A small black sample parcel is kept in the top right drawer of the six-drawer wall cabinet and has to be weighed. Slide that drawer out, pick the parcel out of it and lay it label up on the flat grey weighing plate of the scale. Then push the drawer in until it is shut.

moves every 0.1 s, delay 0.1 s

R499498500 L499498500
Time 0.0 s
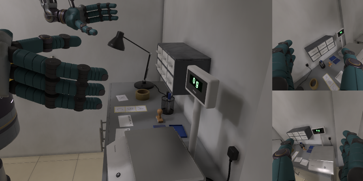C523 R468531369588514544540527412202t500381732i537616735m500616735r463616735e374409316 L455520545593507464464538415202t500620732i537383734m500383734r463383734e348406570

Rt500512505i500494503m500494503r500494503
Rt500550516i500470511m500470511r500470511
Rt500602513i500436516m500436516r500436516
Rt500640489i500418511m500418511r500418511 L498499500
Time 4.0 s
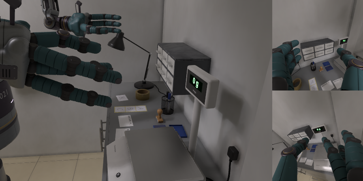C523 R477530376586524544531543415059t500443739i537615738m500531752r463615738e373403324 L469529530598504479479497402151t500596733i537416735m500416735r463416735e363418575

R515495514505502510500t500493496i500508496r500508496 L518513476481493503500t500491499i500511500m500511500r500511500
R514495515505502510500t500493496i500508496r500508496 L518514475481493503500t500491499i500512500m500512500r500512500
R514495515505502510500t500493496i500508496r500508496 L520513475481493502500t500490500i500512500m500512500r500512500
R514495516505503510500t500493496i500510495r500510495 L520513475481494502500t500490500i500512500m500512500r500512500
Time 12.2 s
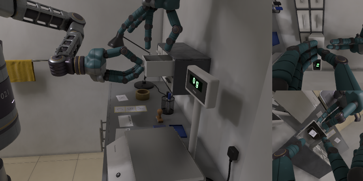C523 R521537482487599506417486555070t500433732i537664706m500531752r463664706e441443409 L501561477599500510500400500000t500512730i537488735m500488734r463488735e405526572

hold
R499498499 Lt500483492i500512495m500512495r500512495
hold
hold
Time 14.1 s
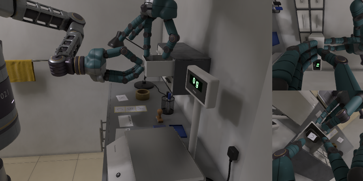C523 R520548482488599505422487562070t500433732i537664706m500531752r463664706e442446408 L501561477599500510500400500000t500512730i537488734m500488734r463488735e405526572

R497513498
R497509499
R497506498
R497502498
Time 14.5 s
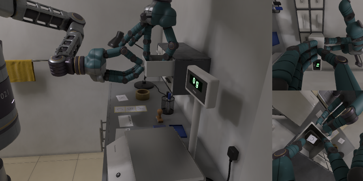C523 R519554482488599505422487562069t500433732i537664706m500530752r463664706e443447407 L501561477599500510500400500000t500512730i537488734m500488734r463488735e405526572

hold
hold
hold
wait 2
R497497500 Lt500484493
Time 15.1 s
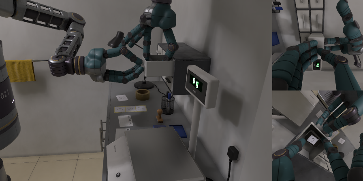C523 R519555481488599505422487562068t500433732i537664706m500530752r463664706e443447407 L501561477599500510500400500000t500512730i537488734m500488734r463488735e405526572

hold
hold
L497497499
hold
Rt500513500
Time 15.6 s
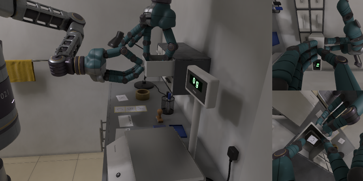C523 R519554482488599505422488562067t500433732i537664706m500529752r463664706e443447407 L501561477599500510500400500000t500512730i537488734m500488734r463488735e405526572

hold
Rt500514499
Rt500514498
Rt500514498
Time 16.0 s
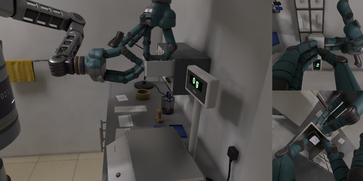C523 R519554482488599505422487562053t500447732i537664706m500529752r463664706e443447407 L501561477599500510500400500000t500512730i537488734m500488734r463488735e405526572

hold
Rt500503500
Rt500496501
R497498499t500488501
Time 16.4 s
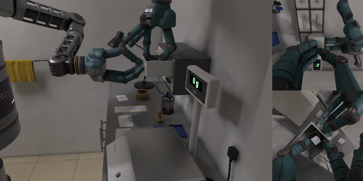C523 R519554482488599505422488562050t500451732i537664706m500529752r463664706e443447407 L501561477599500510500400500000t500512730i537488734m500488734r463488735e405526572

Rt500485501
hold
Rt500499500
Rt500505500
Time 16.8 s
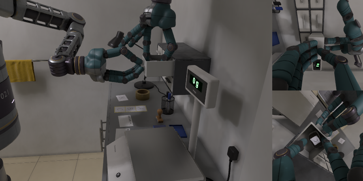C523 R519554482488599505422487562061t500439732i537664706m500529752r463664706e443447407 L501561477599500510500400500000t500512730i537488734m500488734r463488735e405526572

hold
R498501498t500504500
R499506498
R500507497
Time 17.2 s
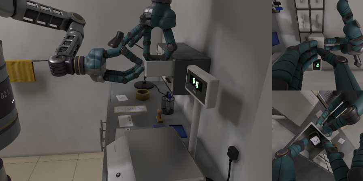C523 R519556482488599505422487562056t500445732i537664706m500529752r463664706e443448407 L501561477599500510500400500000t500512731i537488734m500488734r463488735e405526572

hold
Lt500485493r500514493
hold
hold
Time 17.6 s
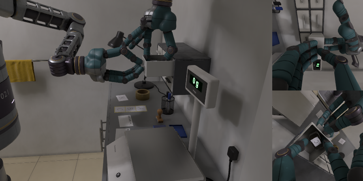C523 R520557481488599505422487562057t500445732i537664706m500530752r463664706e444449407 L501561477599500510500400500000t500512731i537488734m500488734r463488734e405526572

R498498499t500510500
Rt500505503
Rt500505503
Rt500505502
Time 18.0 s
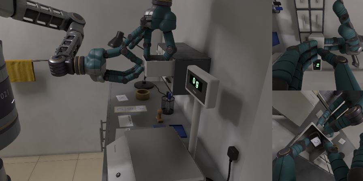C523 R520557481488599505422487562052t500450734i537664706m500530752r463664706e444448407 L501561477599500510500400500000t500512731i537488734m500488734r463488734e405526572

Rt500508501
Rt500508501
Rt500508501
Rt500509500
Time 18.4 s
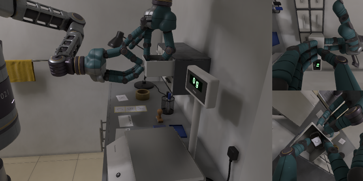C523 R520557481488599505422487562047t500457736i537664706m500532752r463664706e444448407 L501561477599500510500400500000t500512731i537488734m500488734r463488734e405526572

Rt500509499
Rm500497499
hold
Rt500506499
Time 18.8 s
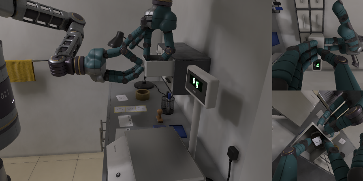C523 R520557481488599505422488562046t500459736i537664706m500533752r463664706e444449407 L501561477599500510500400500000t500512731i537488734m500488734r463488734e405526572

hold
Rt500514497
hold
hold
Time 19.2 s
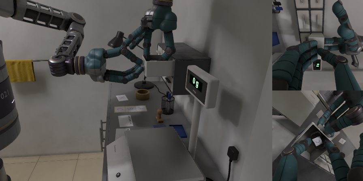C523 R520557481488599505422487562045t500461736i537664706m500534752r463664706e444449407 L501561477599500510500400500000t500512731i537488734m500488734r463488734e405526572

hold
Rm501494499
Rm501494499
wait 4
R494496502
R494493502
R495488502
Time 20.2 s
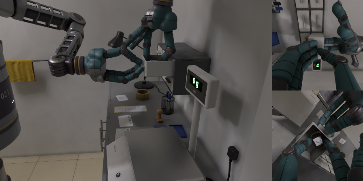C523 R520557481488599505423488562044t500462736i537664706m500535752r463664706e444448407 L501561477599500510500400500000t500512731i537488734m500488734r463488734e405526572

R495481502
R495472502
R496465501501500500500 Lt500486494i500514493m500513494
R496459500
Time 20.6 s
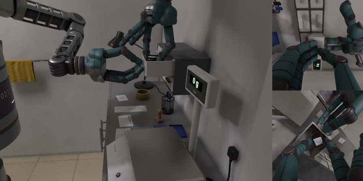C523 R520546481489599506423488562043t500464735i537664706m500536752r463664706e442445407 L501562477599500510500400500000t500512731i537488734m500488734r463488734e405526572

R496457500
R497464499t500507498m500491499
R498475499
R499487499t500505499
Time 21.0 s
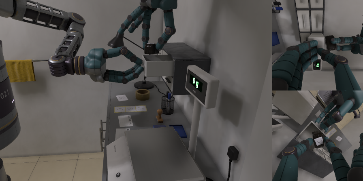C523 R519535481489599506422487562043t500467735i537664706m500538752r463664706e440440407 L501562477599500510500400500000t500512731i537489734m500488734r463488734e405526572

hold
hold
hold
hold
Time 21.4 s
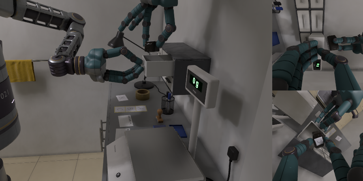C523 R520534481488599506423487562043t500466735i537664706m500538752r463664706e440441408 L501562477599500510500400500000t500512731i537489734m500488734r463488734e405526572

hold
R498498498
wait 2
R498498491
R498498482
R499499467
R498499455 Li500512495
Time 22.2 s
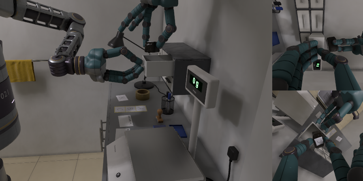C523 R520534477488599506422487562043t500466735i537664706m500538752r463664706e440439403 L501562477600500510500400500000t500512731i537489734m500488734r463488734e405526572

R498499444
R498499440
R498499439e495493465
R499500439
